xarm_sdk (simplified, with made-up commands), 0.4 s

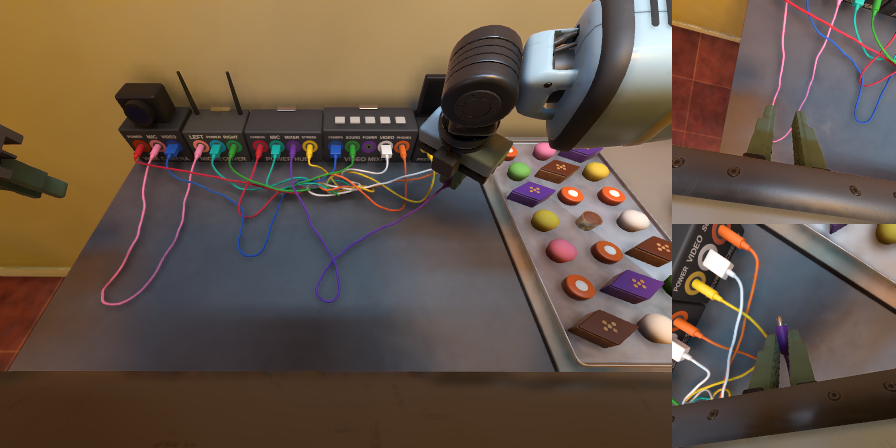R 525 -199 89, 24 -24 -94, -71 -70 0, 11. L 415 356 186, 35 0 -94, 1 -100 0, 19. Base. Head 0 55. Camera 193 0 430, 57 0 -82, 0 -100 0
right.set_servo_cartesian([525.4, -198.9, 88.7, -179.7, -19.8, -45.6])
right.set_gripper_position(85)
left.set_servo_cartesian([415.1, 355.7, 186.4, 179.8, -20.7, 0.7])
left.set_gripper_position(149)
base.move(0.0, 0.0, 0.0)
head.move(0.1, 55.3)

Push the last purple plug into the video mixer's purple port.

right.set_servo_cartesian([545.9, -140.8, 133.4, -180.0, -20.1, -28.1])
right.set_gripper_position(0)
left.set_servo_cartesian([415.1, 355.8, 186.2, 179.8, -20.7, 0.7])
head.move(0.0, 55.2)
